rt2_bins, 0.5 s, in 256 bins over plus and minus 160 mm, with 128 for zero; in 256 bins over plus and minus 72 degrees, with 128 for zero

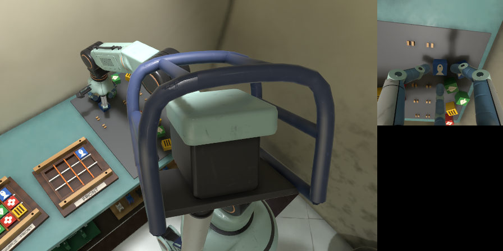R 581 70 63, 1 0 -100, 92 -39 1, 48, tips 0 -32 146, 28 16 146, -28 16 146. Base. Camera -106 386 1132, 32 -41 -85, -64 -76 12

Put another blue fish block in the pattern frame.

0 127 129 112 128 128 126 156 128 125 128 130 129 128 126 130 128 128 128 128
